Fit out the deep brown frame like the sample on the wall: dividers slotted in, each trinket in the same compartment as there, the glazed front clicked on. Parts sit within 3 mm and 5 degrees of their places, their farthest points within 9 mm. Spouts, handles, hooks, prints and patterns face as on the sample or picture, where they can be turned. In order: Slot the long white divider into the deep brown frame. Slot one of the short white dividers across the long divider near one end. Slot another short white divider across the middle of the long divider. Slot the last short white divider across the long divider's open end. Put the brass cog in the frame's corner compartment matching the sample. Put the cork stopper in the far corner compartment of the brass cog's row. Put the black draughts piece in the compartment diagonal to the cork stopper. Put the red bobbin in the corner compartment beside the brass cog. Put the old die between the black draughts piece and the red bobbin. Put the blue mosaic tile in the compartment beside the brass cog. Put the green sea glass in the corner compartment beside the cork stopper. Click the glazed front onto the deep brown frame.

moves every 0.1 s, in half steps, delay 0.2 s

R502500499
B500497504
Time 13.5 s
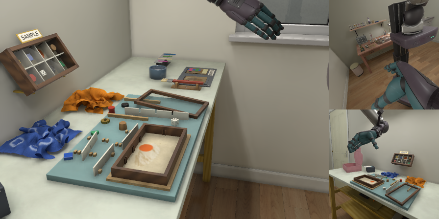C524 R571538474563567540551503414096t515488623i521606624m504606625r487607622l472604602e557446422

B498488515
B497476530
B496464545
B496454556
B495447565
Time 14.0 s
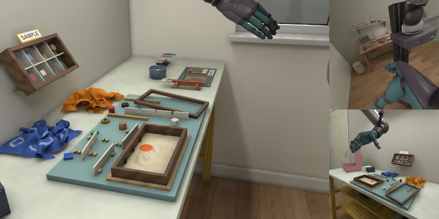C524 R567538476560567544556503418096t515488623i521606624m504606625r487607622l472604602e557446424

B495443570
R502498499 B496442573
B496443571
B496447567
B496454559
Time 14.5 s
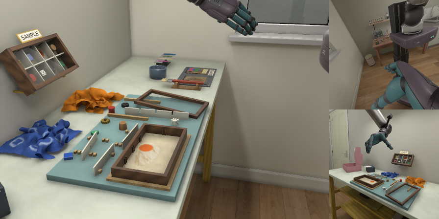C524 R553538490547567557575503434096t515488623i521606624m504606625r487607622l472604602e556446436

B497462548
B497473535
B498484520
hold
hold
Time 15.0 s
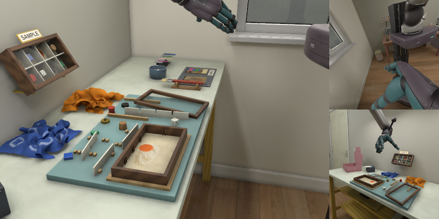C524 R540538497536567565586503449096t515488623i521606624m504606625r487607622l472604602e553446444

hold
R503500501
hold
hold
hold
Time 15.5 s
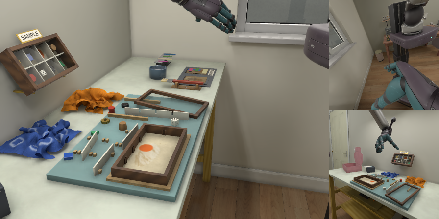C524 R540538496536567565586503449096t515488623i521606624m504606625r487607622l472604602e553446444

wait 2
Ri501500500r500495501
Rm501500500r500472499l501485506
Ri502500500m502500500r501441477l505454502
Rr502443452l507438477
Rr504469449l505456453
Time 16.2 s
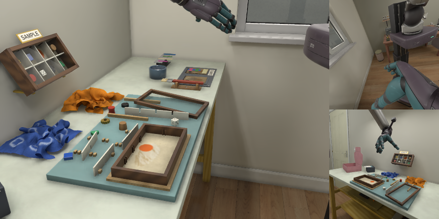C524 R540538496536567565586503449096t515488623i522605624m504606625r487596623l472600604e553446445

Rl502485461
Rl501500480
hold
R498500501498502501500t500509501i500488501m500491500l501500497
R488500500497506502500t500512501i500485501m500488500
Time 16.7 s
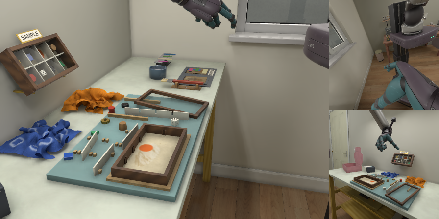C524 R540538496536567565586503449096t515488623i523606624m506606625r490540567l478539563e553446445

R468502500492516507500t500514501i500487500m500488500
R443508500485528511500t500512500i501489500m500488500
R420518501477540517500t500512500i501488500m500488500
R404530501473548522500t500512500i500488500m500488500
R398542502473554526500t500511500i500488500m501488500
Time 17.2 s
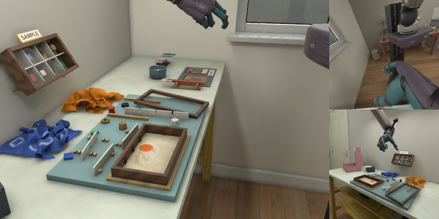C524 R535539496539571559581503442071t515504625i523588625m506591625r490540567l479539560e551449448

R398552502475556530500t500510500i500488500m501488500
R402560502477558533500t500509500i500488500m500488500
R409568501481558536500t500510500i500494500m500488500
R415576499484558537500t500510500i500496500m500494500
R423584497486556537500t500504500m500496500
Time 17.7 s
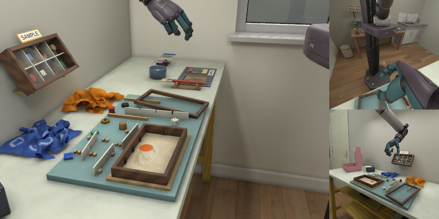C524 R513549495541587527551502414034t515521625i524568626m507571626r490540567l479539560e543469463

R432592497489556538500t500501500m500499500r500501499
R442598498493558541500t500504499i499497499m500496499l500500499
R455600498496556539500t500502500i500499500m500499500l500499500
R469596497500552537500l500499500
R482586496501542531500i500501500l500500501
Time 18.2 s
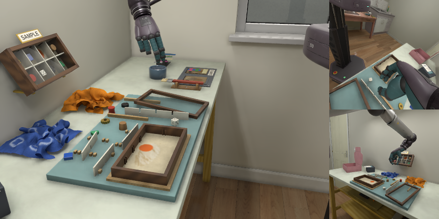C524 R495569494521598503510501400019t515529624i524563625m507563625r490540566l479539559e545484475

R492572498504530523500m500501500l500501500
R498556497503518514500
R501538497501510506500
R501522497
R503510498
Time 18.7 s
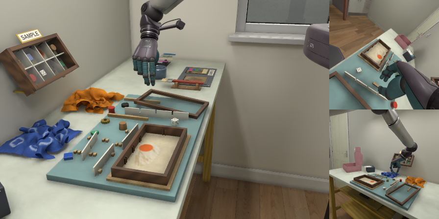C524 R489588493501600500480500402018t515530625i523563625m507563625r490541566l478539560e550485481

R503504498501500502500
hold
hold
hold
hold
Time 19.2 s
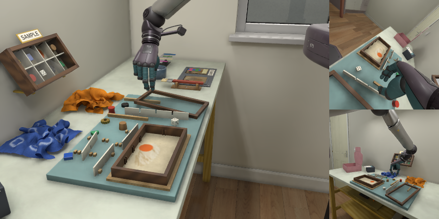C524 R489591493500600500478500402019t515530625i523563625m507563625r490541566l478539560e550486482

hold
hold
hold
R504496495
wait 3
R502510499
R502524499
R502540499
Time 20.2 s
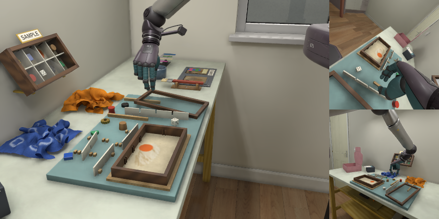C524 R489591493500600500478500402019t515530625i523563625m507563625r490541566l478539560e550486482

R501548497
R501552497
R501554497
R502554499
R502554499500500500500
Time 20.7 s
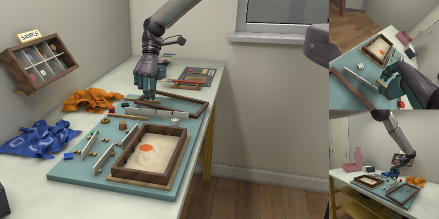C524 R489600493500600500478500402019t515530625i523563625m507563625r490541566l478539560e549493483

R502554499
R501552497
R501542497
R501528497
R502514499
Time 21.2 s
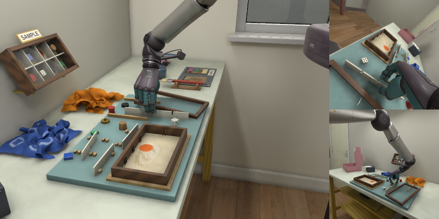C524 R489613493500600500479500402019t515530625i523563625m507563625r490541566l478539560e548504483

hold
hold
hold
Rt500506500i500496500m500495500
hold
Rt500506500i500496500m500495500
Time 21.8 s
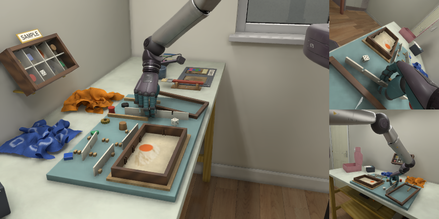C524 R489616493500600500478500402018t515530625i523563625m507563625r490541566l478539560e548508483

Rt500505500i500496500m500494500
Rt500505500i500496500m500495500
Rt500505500i500495500m500494500
Rt500501499i500495500m500499499
R503488498t500500499i500495500
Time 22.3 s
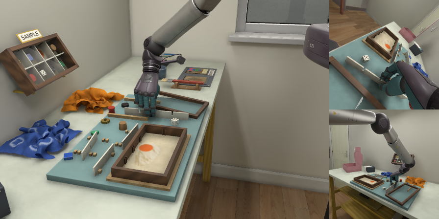C524 R489616493500600500478500402002t515538625i524556625m507555626r490541566l478539560e548508483

R503476498t500508498i500499499m499496498
R502458499t501513496i499499498m499494498r500500498l501500498e496464497
R502444495500502500500t502516495i499497498m499493498r500500497e500446496
R502436476498520501500i498494498m500493497r500500497l501500497e508416498
R504436454498542501500t501513496r500500497
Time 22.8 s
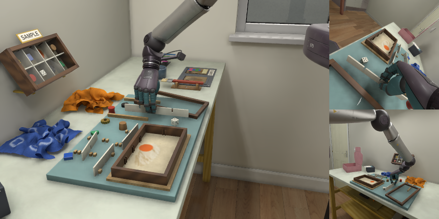C524 R489611493500600500478500402000t515540625i524555625m506554626r490541565l479539558e548505483

R507444427497562504500r500500497l500500498
R509454410497572504500r500500497l500500498
R512464399497576504500
R512474395497576504500r500501497l500501498
R512482399499572503500
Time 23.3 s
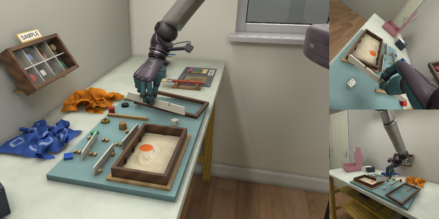C524 R489599480498600499443498418000t515540625i523555626m507554626r490540560l479540555e552482483

R512488406499568503500r500501498l500501498
R514494414501560502500
R516498427500552500500r499501498l500501498
R513494438501546502500
R505492442502546503500
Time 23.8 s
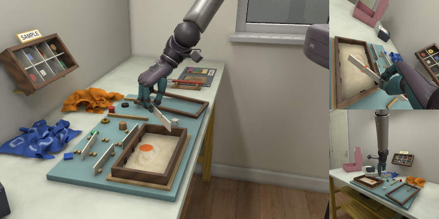C524 R492596458496600500410496457000t515540625i523555626m507554626r490542557l478541552e566474491

R501494428503554505500
R502502414503564505500
R503510411503568505500e458640478
R504518420503562505500e439618461
R506528442502546503500
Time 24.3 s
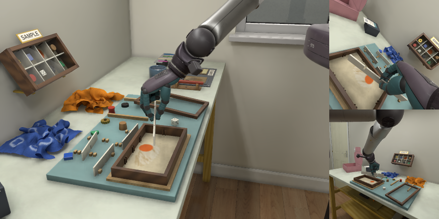C524 R493596443495600503400495497000t515540625i523555626m507554626r490542556l478542551e580509505

R506534462503532501500
R504532482503518501500
R502526492
hold
R502506499
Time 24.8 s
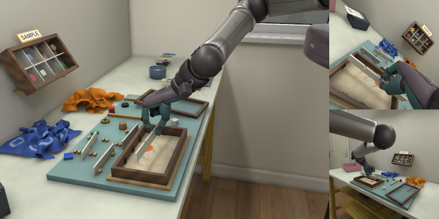C524 R494602433494600506404493526000t515540625i523555626m507554626r490542556l478542551e570527498

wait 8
R503498501
hold
hold
R501500502502490499500
R501502502504484495500e499486503
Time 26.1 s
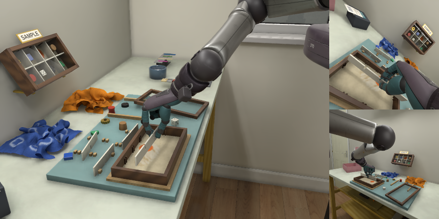C524 R494604433494600506404493526000t515540625i523555626m507554626r490542556l478542551e569529497

R501508502507484496500
R503514498507490496500
R503518496506496499500
R503516496506500499500
R501510497504502500500
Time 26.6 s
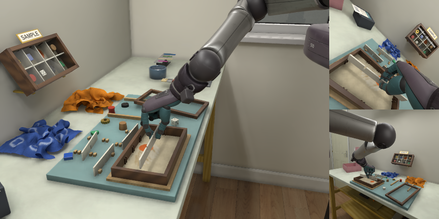C524 R494605433496600509402494518000t515540625i523555626m507554626r490542556l478542551e569527497

R499504498504504500500
R497500499502506499500t500512495r500501500
R497500499502506499500
R498500501500506500500
R500500500501506502500
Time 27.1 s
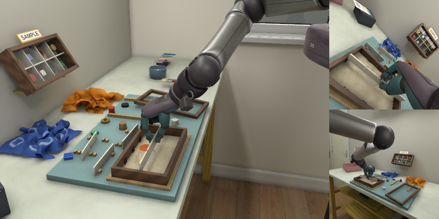C524 R493608433496599512402494519000t515540625i523555626m507554626r490542556l478542551e566528495

R502500499503500501500
R505500497504494500500
R506500499503494498500e500498500
hold
hold
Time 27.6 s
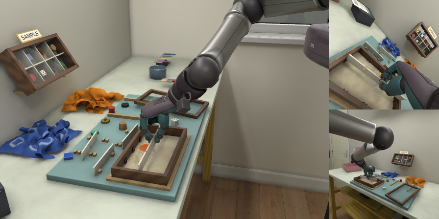C524 R493608433497599514402494521000t514540624i523554625m507554626r490543556l478542551e565528494

R502498499
hold
hold
hold
R503492501497500502500
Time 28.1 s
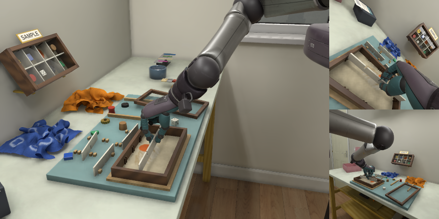C524 R493608433497599514402494519000t515540624i523555626m507554626r490543556l478542551e565528494

R504486503490500503500
R504482503489498504500
R504482503490496503500
R503488501494496501500
hold
hold
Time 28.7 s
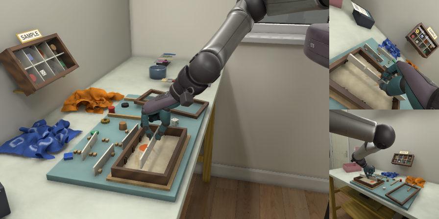C524 R494606433495599509402494519000t514540624i523555626m507554626r490543556l478542551e569527497

Rt502512496i499494497
hold
hold
hold
R501502497509504500500
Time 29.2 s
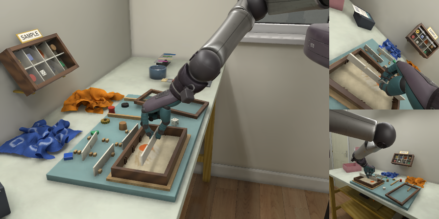C524 R494605433495600508402494518000t515540624i523554625m507554626r490543556l478542551e569526497

R502504495520506498500e464508477
R501510493520504498500
R501512493515502498500
R501508497508502498500
R499504498506504499500
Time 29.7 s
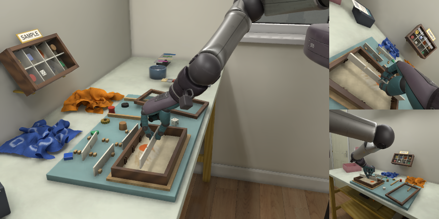C524 R494606433496599516402493520000t515540624i523555625m507554626r490543556l478542551e565527495

R497502499502506499500
R497500499502506499500
R498500501500506500500
R500498500501504502500
R503500498503500501500
